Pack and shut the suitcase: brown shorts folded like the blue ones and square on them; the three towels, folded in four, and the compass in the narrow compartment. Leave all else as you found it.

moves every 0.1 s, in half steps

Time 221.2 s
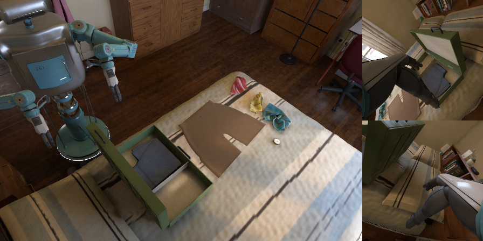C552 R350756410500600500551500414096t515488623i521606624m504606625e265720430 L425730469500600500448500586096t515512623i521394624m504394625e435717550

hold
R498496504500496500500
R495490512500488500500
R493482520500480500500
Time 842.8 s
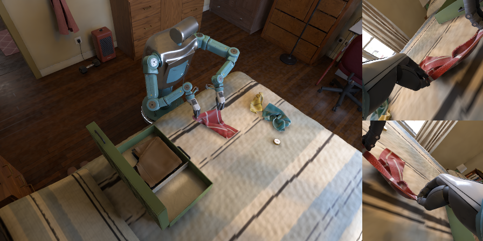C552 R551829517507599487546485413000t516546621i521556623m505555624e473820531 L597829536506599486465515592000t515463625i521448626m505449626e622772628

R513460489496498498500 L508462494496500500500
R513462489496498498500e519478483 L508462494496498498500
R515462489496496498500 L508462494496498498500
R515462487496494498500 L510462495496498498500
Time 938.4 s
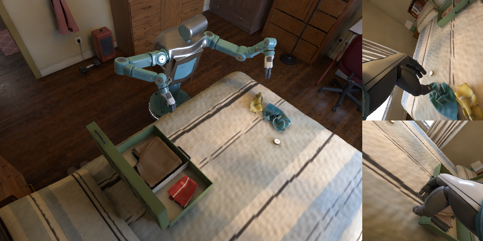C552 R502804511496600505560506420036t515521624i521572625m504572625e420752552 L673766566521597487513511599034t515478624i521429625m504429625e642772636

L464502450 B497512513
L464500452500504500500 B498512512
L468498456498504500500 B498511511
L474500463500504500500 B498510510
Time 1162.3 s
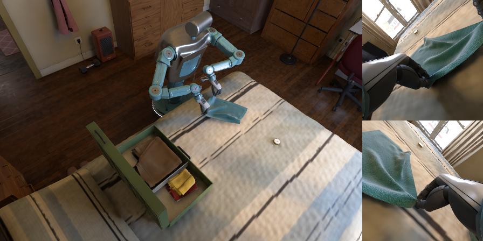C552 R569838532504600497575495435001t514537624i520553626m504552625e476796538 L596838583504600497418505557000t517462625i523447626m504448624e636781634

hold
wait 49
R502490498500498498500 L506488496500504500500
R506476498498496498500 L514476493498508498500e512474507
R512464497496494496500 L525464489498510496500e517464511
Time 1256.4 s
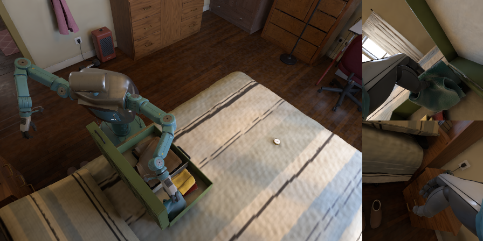C552 R279828462501600506482506402036t515521624i521572625m504572625e258765551 L511814354525592470440539570006t515465624i522445626m504443625e501779457

L489512511504500502500
L487512511504500502500
L489512511504500502500
L489512511
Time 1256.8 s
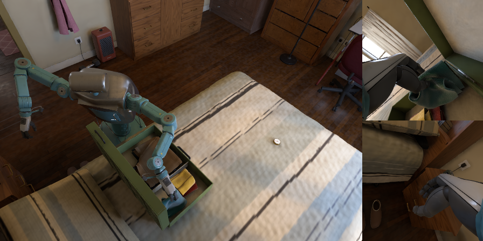C552 R279828462501600506482506402036t515521624i521572625m504572625e258765551 L509816357524593473439536571006t515465624i522445626m504443625e502779459

L489512511502500502500
L489514511504500504500
L489514511
L491514512504500502500
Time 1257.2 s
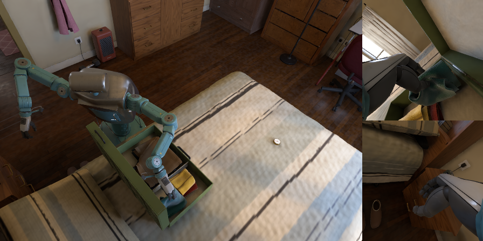C552 R279828462501600506482506402036t515521624i521572625m504572625e258765551 L507819359522594474438534571006t515465624i522445626m504444625e503780460

L491514512504500502500
L489514511504500504500
L489514511
L489514511502500502500
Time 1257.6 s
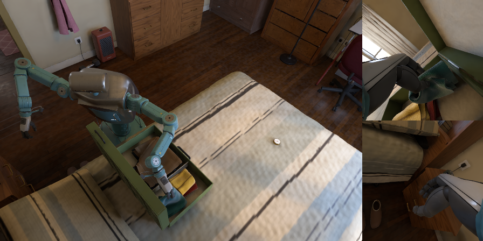C552 R279828462501600506482506402036t515521624i521572625m504572625e258765551 L505822362520595477438531572006t515466624i522445626m504444625e504781461

L489514511504500502500
L490514509504500502500
L492510508502500502500
L494508506502500502500
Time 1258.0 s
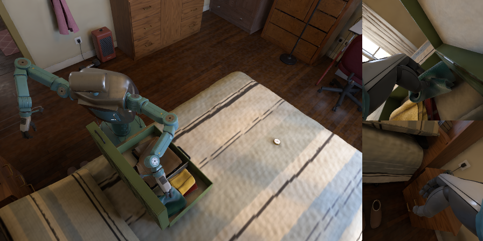C552 R279828462501600506482506402036t515521624i521572625m504572625e258765551 L503825364519596478437528573006t515466624i521445626m504444625e504782461

L498504504
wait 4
L498500500
L496504502502500502500
L496506504
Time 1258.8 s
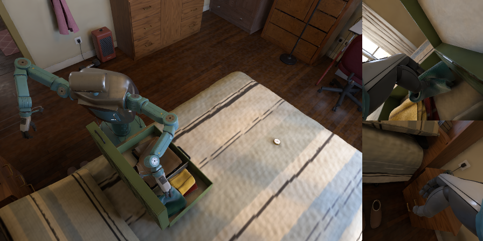C552 R279828462501600506482506402036t515521624i521572625m504572625e258765551 L502825364518596479437528573006t515466624i521445626m504444625e504782461

L496506506504500504500
L496508506504500504500
L496508506504500504500
L496510506504500502500
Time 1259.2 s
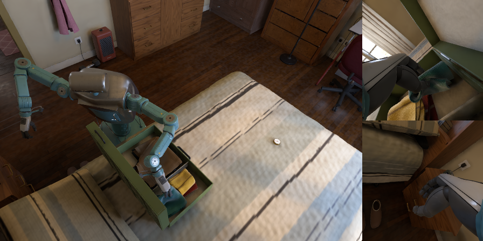C552 R279828462501600506482506402036t515521624i521572625m504572625e258765551 L501827366515597482436524574006t515466624i521446625m504444625e505782462

L496508506504500502500
L494508506506500504500
L494508506
L496508506504500504500
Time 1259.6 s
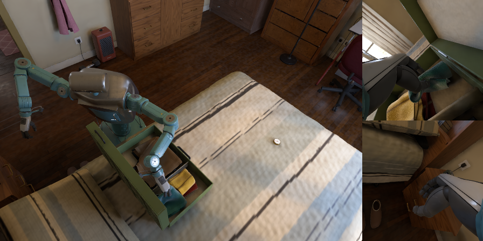C552 R279828462501600506482506402036t515521624i521572625m504572625e258765551 L500829367513598485436520574006t515466624i521446625m504444625e504782461

L496508506504500504500
L496508506504500504500
L494508506504500502500
L496508504504500502500
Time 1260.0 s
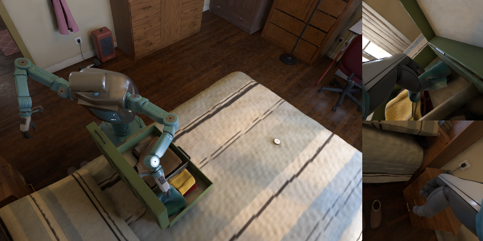C552 R279828462501600506482506402036t515521624i521572625m504572625e258765551 L499831368510599488435516575006t515466624i521446625m504444625e505783462

L496510504504500504500
L496510504504500504500
L496510504504500504500
L496508504504500502500
